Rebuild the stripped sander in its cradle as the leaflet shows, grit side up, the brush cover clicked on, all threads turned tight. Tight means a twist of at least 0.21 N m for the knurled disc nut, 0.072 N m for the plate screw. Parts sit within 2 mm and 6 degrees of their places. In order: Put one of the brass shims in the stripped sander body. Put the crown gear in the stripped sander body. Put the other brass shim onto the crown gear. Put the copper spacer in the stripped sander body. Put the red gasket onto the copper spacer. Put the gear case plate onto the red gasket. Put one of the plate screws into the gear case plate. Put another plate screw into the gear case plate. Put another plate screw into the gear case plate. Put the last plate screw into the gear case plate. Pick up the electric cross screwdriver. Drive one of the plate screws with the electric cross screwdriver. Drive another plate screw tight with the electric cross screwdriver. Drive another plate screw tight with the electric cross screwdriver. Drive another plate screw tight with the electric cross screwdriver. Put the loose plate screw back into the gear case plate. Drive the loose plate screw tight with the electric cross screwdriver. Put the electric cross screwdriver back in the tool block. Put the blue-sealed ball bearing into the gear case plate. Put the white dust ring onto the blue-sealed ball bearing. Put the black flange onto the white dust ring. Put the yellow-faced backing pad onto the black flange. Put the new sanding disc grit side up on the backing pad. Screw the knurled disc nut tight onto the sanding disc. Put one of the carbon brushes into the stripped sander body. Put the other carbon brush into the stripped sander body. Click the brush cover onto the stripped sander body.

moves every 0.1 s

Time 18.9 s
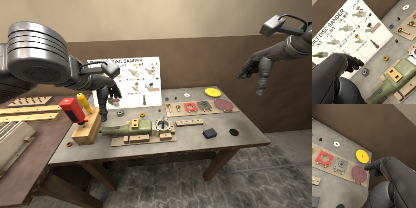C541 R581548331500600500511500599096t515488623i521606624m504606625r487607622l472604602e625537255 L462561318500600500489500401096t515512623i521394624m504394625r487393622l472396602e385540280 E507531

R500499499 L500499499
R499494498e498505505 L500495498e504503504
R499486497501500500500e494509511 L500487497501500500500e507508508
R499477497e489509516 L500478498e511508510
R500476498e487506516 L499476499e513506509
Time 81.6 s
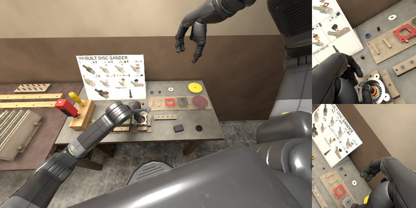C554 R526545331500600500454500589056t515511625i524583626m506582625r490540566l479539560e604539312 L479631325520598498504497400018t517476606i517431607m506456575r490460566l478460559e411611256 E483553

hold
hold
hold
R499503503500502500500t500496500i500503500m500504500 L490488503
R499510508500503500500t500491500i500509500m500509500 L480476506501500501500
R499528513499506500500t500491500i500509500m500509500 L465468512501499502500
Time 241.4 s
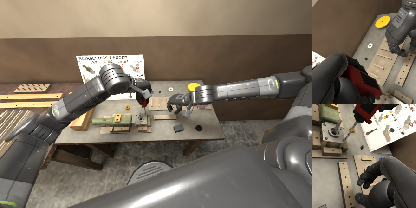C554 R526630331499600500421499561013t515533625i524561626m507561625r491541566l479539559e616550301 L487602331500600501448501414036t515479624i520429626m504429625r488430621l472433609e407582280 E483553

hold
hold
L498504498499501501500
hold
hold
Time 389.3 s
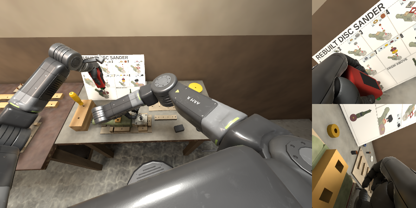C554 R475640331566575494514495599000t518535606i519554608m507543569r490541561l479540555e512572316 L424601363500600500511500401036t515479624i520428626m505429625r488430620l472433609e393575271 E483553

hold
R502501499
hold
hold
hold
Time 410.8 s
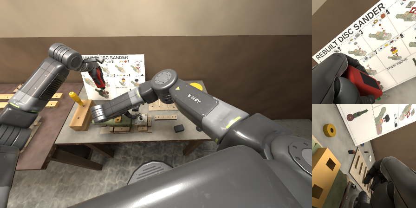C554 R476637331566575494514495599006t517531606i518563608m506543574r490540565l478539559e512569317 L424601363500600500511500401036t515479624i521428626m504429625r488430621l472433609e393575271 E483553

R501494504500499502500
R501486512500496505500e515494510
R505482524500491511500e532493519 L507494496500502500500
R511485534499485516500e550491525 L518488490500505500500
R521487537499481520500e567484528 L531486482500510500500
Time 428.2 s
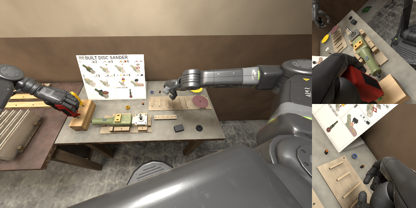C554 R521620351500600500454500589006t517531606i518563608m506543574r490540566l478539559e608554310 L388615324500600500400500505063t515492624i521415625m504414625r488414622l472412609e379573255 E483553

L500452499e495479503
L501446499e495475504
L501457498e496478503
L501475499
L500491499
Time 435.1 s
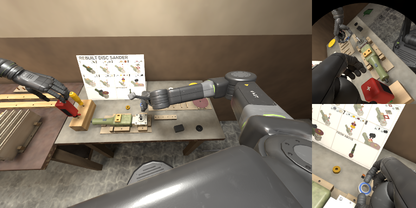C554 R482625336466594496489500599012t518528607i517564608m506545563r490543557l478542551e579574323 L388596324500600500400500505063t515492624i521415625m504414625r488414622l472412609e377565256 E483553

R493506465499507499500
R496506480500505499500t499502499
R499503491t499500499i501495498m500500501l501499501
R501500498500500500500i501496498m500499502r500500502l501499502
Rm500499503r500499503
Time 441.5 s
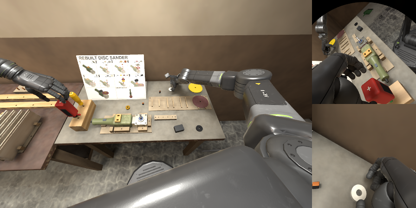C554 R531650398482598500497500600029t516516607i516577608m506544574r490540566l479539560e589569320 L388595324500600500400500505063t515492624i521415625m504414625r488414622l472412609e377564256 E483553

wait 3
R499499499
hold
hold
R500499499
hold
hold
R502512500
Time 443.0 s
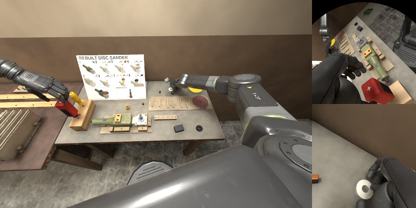C554 R531659398482598500497500600029t515516607i516577608m506544574r490540566l479539560e585574320 L388596324500600500400500505063t515492624i521415625m504414625r488414622l472412609e377564256 E483553

R501502498
Rt501499500
hold
Rt501505500i500495500
Ri501495500
Ri501495500
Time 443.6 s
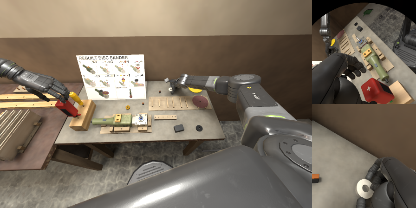C554 R531659398482598500497500600023t516520606i517573608m506544574r490540566l479539560e585574320 L388596324500600500400500505063t515492624i521415625m504414625r488414622l472412609e377565256 E483553

Rt501503500i501495500
Ri500495500
Ri500495500
Rt500498500i500499500
Rt500501500i501498499m500500499r500500498l500500499
Rt500502500i501497499m500500497r500500497l501500497
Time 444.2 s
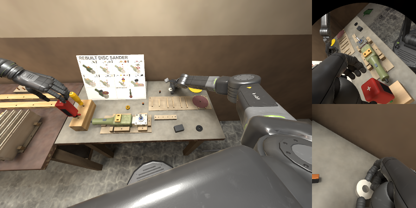C554 R531659398482598500497500600020t517521606i517568608m506544574r490540566l479539560e585574320 L388596324500600500400500505063t515492624i521415625m504414625r488414622l472412609e377565256 E483553

Rt500504500i501496499r500500497
Ri500496499m500500497r500500497l501501497
Ri500495499m500500497r500500497l501500497
Rt500503499m500500497r500500497l500500498
Rm500500497r500500497l500500498
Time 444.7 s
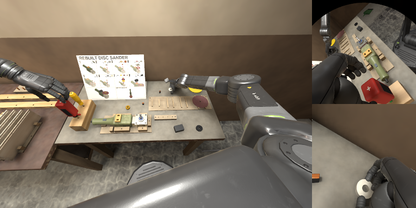C554 R531659398482598500497500600018t517523606i517568608m506544569r490540561l479539555e585574320 L388596324500600500400500505063t515492624i521415625m504414625r488414622l472412609e377565256 E483553

hold
Rm500500497r500501498l500501498
R501497499
R501492498
R496483492t499502499i501495498m500501499r499502499l500501500e508489500
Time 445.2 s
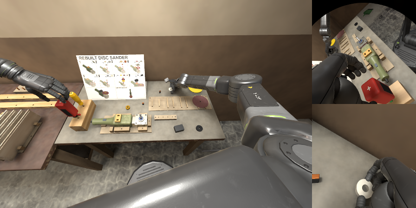C554 R531658398483598499497500600018t517523607i517569608m506544565r491541558l479540552e585574320 L388596324500600500400500505063t515492624i521415625m504414625r488414622l472412609e377564256 E483553

R489474483t499501499i501496498m500501501r499501500
R479472469m500500502r500501501l500500501
R471475458r500500502l500500502
R466478451m500500502
R465480450e502497500
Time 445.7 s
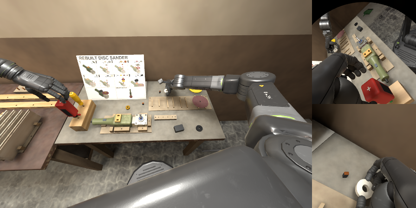C554 R521648384482598500497499600018t517523606i517569608m506544567r490542559l478541554e591570318 L388595324500600500400500505063t515492624i521415625m504414625r488414622l472412609e377565256 E483553

R466481450e498497502
R465481450499499500500t500502499i501495499m500500499e494498504
R464482449r500500499l501500499e490501505
R465481450t500503499m500500498r500500498e485503507
R465481449i500495498l500500498e481504508
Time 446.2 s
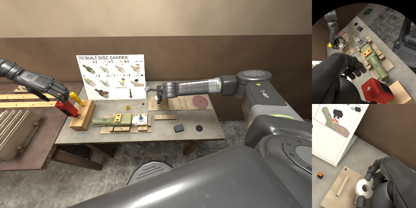C554 R503638358482598500497500600018t517523607i518569608m506544566r490542559l479541553e589569320 L388595324500600500400500505063t515492624i521415625m504414625r488414622l472412609e377564256 E483553

R466481450e477505509
R465480450m500500499r500501499e471505510
R466481451e466505511
R465480449e461505511
R467482452e458505510
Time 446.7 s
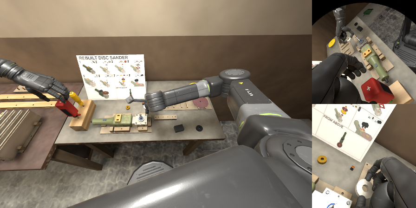C554 R486629335482598499497500600018t517523607i517569608m506544565r490543557l478541552e575572325 L388596324500600500400500505063t515492624i521415625m504414625r488414622l472412609e377565256 E483553

R472487459t500502499
R480495470
R490500483
Rt499501499i501496499m500500501r500499501l501500501
Rm500500502r500499502l501500502
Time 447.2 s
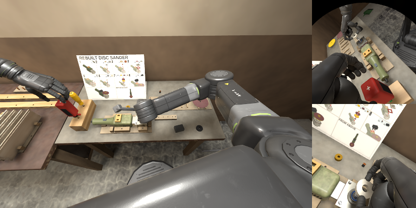C554 R479627325483598499497500600018t517523607i517569608m506544565r490542558l478541553e563575326 L388596324500600500400500505063t515492624i521415625m504414625r488414622l472412609e377564256 E483553

hold
Rm500500502r500500502
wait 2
R501501499
R502503500
R502507500
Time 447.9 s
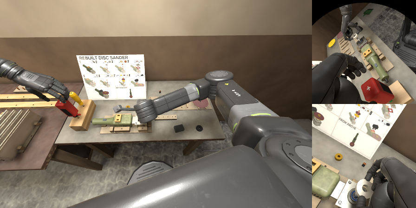C554 R479628325483598499496500600018t516523607i517569608m506544568r490542560l479541554e563575326 L388596324500600500400500505063t515492624i521415625m504414625r488414622l472412609e377564256 E483553

R502508500
hold
hold
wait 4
R502499500
hold
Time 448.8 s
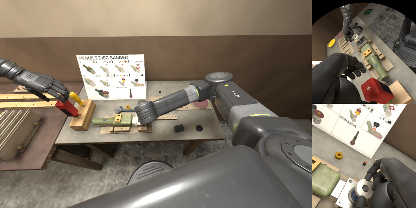C554 R480630325483598499496500600018t516523607i517569608m506544568r490542560l479541554e564576326 L388596324500600500400500505063t515492624i521415625m504414625r488414622l472412609e377564256 E483553

hold
hold
R501506499
R501512499
R501517499
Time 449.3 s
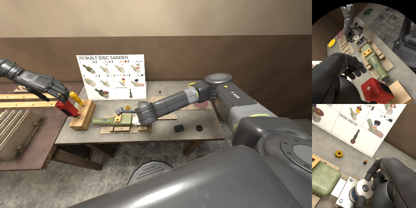C554 R480633325483598499497500600018t516523607i517569608m506544568r490542560l479541554e564578325 L388596324500600500400500505063t515492624i521415625m504414625r488414622l472412609e377564256 E483553

R501518499500500501500
R502518499e500507497
R502517499
R501510499
hold
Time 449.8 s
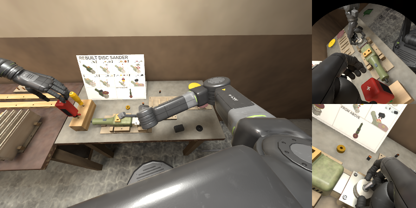C554 R480641325482598499497500600018t516523607i517569608m506544568r490542560l479541554e564581324 L388595324500600500400500505063t515492624i521415625m504414625r488414622l472412609e377564256 E483553

hold
hold
Rt500500499i500498499
Rt501500500i500499500
Rt500499500i500501500
Rt499498500i500502500
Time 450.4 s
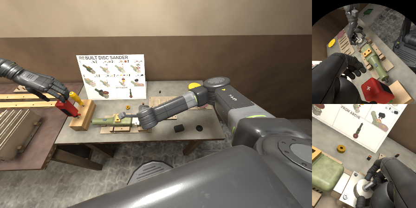C554 R480641325482598499496500600020t517522607i517570609m506544568r490542560l479541554e564581324 L388595324500600500400500505063t515492624i521415625m504414625r488414622l472412609e377564256 E483553

Rt499497500i500502500
Rt500497500i500503500
Rt499496500i499506499m500500503r500500502l500500502
Rt500498500i499505499m500499504
Rm500499505
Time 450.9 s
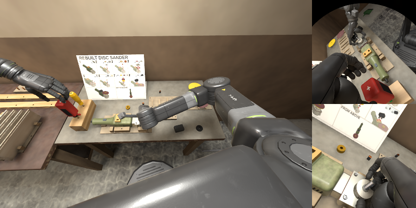C554 R480641325482598499496500600027t516517607i516576608m506544571r490542562l478541556e564581324 L388595324500600500400500505063t515492624i521415625m504414625r488414622l472412609e377564256 E483553

Rr500500502l500500502
Rm500500502
Rr500500502
Rm500500501l500499501
Rr500499501
Rr500499501
Rl501499501
Rr500499501e495489505
Re491477510
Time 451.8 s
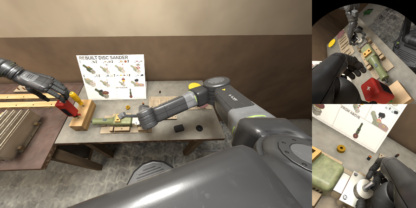C554 R480641325482598499497500600027t516517607i516577608m506543574r490541565l479539559e564580324 L388595324500600500400500505063t515492624i521415625m504414625r488414622l472412609e377564256 E483553

Re487470512
Re487470511
Re489476508
hold
hold
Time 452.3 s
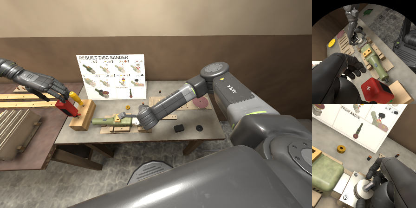C554 R480641325482598499497500600027t516517607i516577608m506543574r490540566l479539559e559568329 L388595324500600500400500505063t515492624i521415625m504414625r488414622l472412609e377564256 E483553

hold
hold
R511491499t500499500i500501500
R523485498500498500500
R540488496500497500500
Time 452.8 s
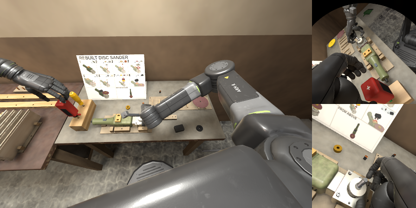C554 R483638324482598499496500600028t516517607i516578608m506543574r490540566l479539559e563567329 L388596324500600500400500505063t515492624i521415625m504414625r488414622l472412609e378564256 E483553

R553498494500495500500t500499500e553488492
R560505494500495500500e559489486
R562506494500495500500
R561507494500495500500
R561507493500495500500
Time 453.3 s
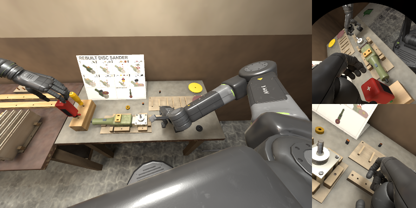C554 R512640322482598498487500599029t516516607i516578608m506543574r490540566l479539559e590562321 L388596324500600500400500505063t515492624i521415625m504414625r488414622l472412609e377565256 E483553

R561506493500495500500
R561505493500495500500e568494442
R561505494500495500500e564492434
R561505494500495500500
R561505494500495500500
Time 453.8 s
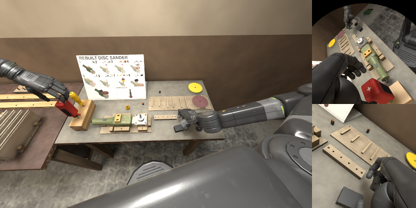C554 R540643319482598496479500598029t516516607i516578608m506543574r490540566l479539559e621558294 L388595324500600500400500505063t515492624i521415625m504414625r488414622l472412609e377565256 E483553

R561505494500495500500
R561506494500495499500
R558507494500495500500
R545512496500496500500
R529517498
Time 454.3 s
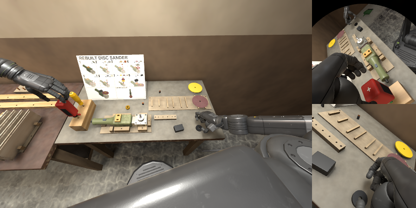C554 R566647317483598495471500596029t516516607i516578608m506543574r490540566l479539559e633549267 L388595324500600500400500505063t515492624i521415625m504414625r488414622l472412609e377565257 E483553

R513514499500499500500
R505507500
hold
hold
hold
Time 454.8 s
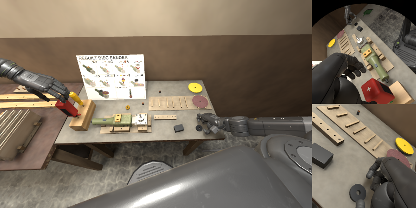C554 R568650317483598495471500596029t516516607i516578608m506543574r490540566l479539559e633549267 L388595324500600500400500505063t515492624i521415625m504414625r488414622l472412609e377564257 E483553

hold
hold
R498499500
hold
hold
hold
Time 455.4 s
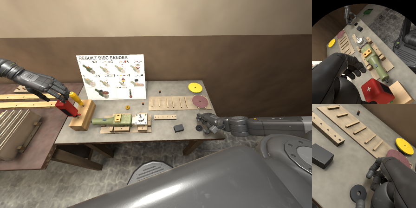C554 R568650317483598495471500596029t516516607i516578608m506543574r490540566l479539559e633550267 L388595324500600500400500505063t515492624i521415625m504414625r488414622l472412609e377564257 E483553

R500513500
R501525501
R501528501
R501520501
R500511499
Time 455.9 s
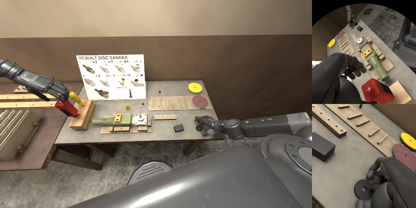C554 R568659317483598495471500596029t516516607i516578608m506543574r490540566l479539559e631553275 L388595324500600500400500505063t515492624i521415625m504414625r488414622l472412609e377564256 E483553

hold
hold
hold
R500502500t500498501
R500501500t501505500i500495500
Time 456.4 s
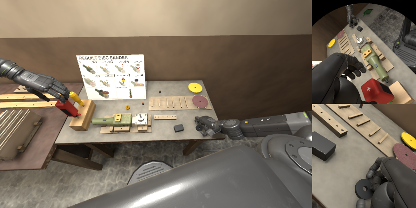C554 R568659317483598495471500596028t516517606i516578608m506543574r490540566l479539559e631553276 L388595324500600500400500505063t515492624i521415625m504414625r488414622l472412609e377565257 E483553

R500500500
Ri501495500
Ri501495500
Rt500502500i500495500
R500499500t500498500i500499500
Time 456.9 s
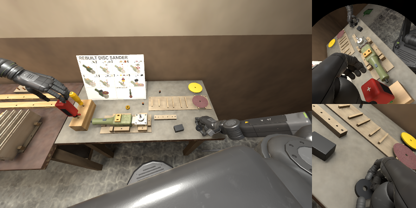C554 R568659317483598495471500596021t517521606i517571608m506543574r490540566l479539559e630553276 L388595324500600500400500505063t515492624i521415625m504414625r488414622l472412609e377564257 E483553

Rt500501500i500498499m500500498r500500499l500500499
Rt500503499i501497498m500500497r500500497l500500497
Rm500500497l501500497
Rt500505499i501495499m500500497r500500497
R500495500m500500497r500500497l501501498
R498490500t500503500i500496500m500500497l500500498
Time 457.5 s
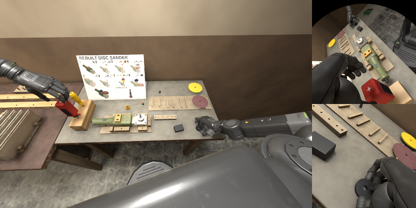C554 R568659317483598495471500596020t517522606i517570607m506543570r491540562l480539556e631553275 L388595324500600500400500505063t515492624i521415625m504414625r488414622l472412609e377564257 E483553

R492480502t500502499i500498499m500500497r500501497l500500498
R483472506m500501498r499501499l500501499
R470466511500501500500i500497499r499502499
R460466515500502500500l500501500
R453467517500502500500i501495499
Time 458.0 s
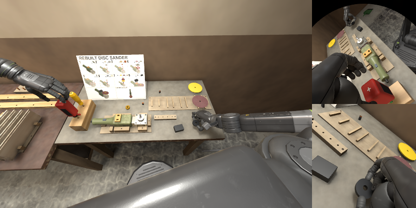C554 R558647321483598495472500596020t517522606i517571608m506544567r490542560l479541554e631552275 L388595324500600500400500505063t515492624i521415625m504414625r488414622l472412609e377564257 E483553

R450468518500502500500t500502499r500500499l500500499
R449469518500502500500t500503499m500500499e481512539
R448470518500502500500i500494498m500500498r500501498l500501498e477511544
R447473516500503500500m500500497r500501498e470512548
R447475516500503500500m500501498r500501498
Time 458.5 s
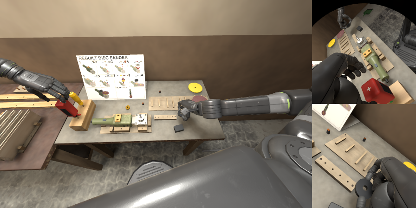C554 R535633329483598496476500597020t517522606i517570608m506544565r490542558l478541552e621556294 L388595324500600500400500505063t515492624i521415625m504414625r488414622l472412609e377564256 E483553

R444479514500504500500i501495498m500501498l500500499
R444483512501504500500
R441488509501505500500e443510549
R441492507501506500500e437509545
R440495502500506500500e433509539
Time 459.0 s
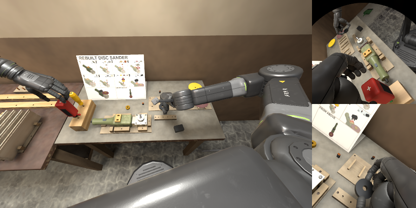C554 R508626335483598497483500599020t517522607i517570607m506545563r490543557l478541551e598561317 L388596324500600500400500505063t515492624i521415625m504414625r488414622l472412609e377564256 E483553

R440497497500507500500e431512532
R443497486500507500500e431515524
R448498477501507500500e432516517
R461501472501506500500e445514510
R474505476501505501500e460513504
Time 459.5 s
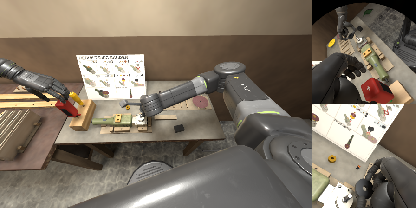C554 R482626328483599499494500600020t517522607i517570607m506545563r490543557l478541551e567567328 L388596324500600500400500505063t515492624i521415625m504414625r488414622l472412609e377564256 E483553

R489505485
hold
R501499499
R501499500499500500500
hold
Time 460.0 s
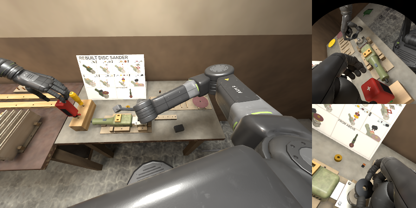C554 R479627325482598500497500600020t517522607i517570607m506545563r490543557l478541551e562570328 L388595324500600500400500505063t515492624i521415625m504414625r488414622l472412609e377564256 E483553

hold
hold
hold
R502499499
R503499499
R503499499
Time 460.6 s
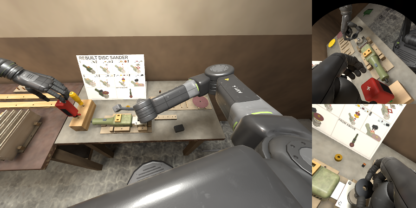C554 R479627325483598499497500600020t517522607i517570607m506545563r490543557l478541551e562570328 L388595324500600500400500505063t515492624i521415625m504414625r488414622l472412609e377564256 E483553

hold
hold
hold
R502501499499500502500
R503503499499500503500
R503506499
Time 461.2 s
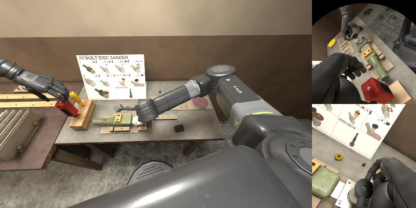C554 R480628325481598498497501600020t517522607i517570607m506545563r490543557l478541551e564570328 L388596324500600500400500505063t515492624i521415625m504414625r488414622l472412609e377564256 E483553

R502507498
R501505499
R501502499
hold
hold
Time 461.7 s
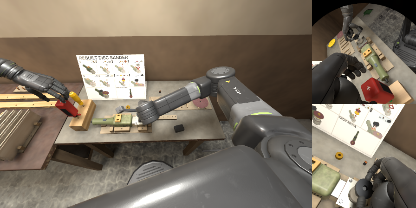C554 R480630325480598498497501600020t517522607i517570607m506545563r490543557l478541551e564572327 L388595324500600500400500505063t515492624i521415625m504414625r488414622l472412609e377564256 E483553

hold
R501505499
R501513500
R501518499
R501517500
R501510499e499503499
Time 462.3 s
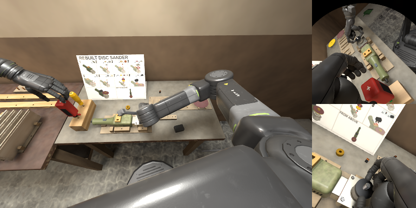C554 R480636325480598498497501600020t517522607i517570607m506545563r490543557l478541551e564575326 L388595324500600500400500505063t515492624i521415625m504414625r488414622l472412609e377564256 E483553

R501504499
hold
hold
hold
Rt500502499i500498499
Rt500499500i500499500
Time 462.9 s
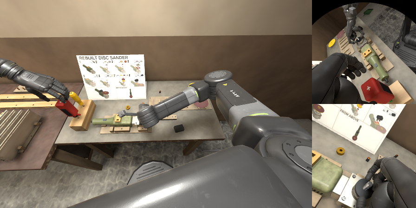C554 R480638324480598498497501600020t517522607i517570607m506545563r490543557l478541551e564575326 L388596324500600500400500505063t515492624i521415625m504414625r488414622l472412609e377565256 E483553

Ri500501500
Rt500498500i500501500
Rt500498500i500502500
Rt500497500i500503500
Rt499496500i499505499m500499504r500499502l500499501
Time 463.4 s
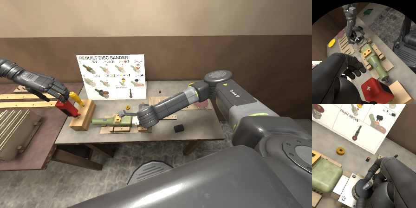C554 R480638324480598498497501600025t517519607i517573608m506545563r490543557l478541551e564575326 L388596324500600500400500505063t515492624i521415625m504414625r488414622l472412609e377565256 E483553

Ri499504500m500498507r500497504l501498505
Rm500498507r500498506l500499504
Rm500500506r500500504l500499503
R501497500m500500505r500499503l500500502
R501494500r500500502
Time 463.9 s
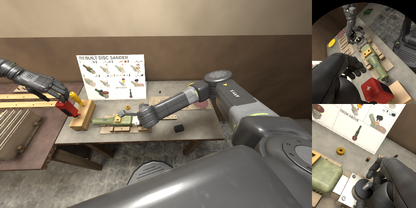C554 R480638324480598498497501600029t516516607i516577608m506543572r490540562l478540556e564575326 L388596324500600500400500505063t515492624i521415625m504414625r488414622l472412609e377565256 E483553

R501491500r500500502l501500502
R501490499r500500502
R501492499r500500502l500500502
R501495499l500500502
hold
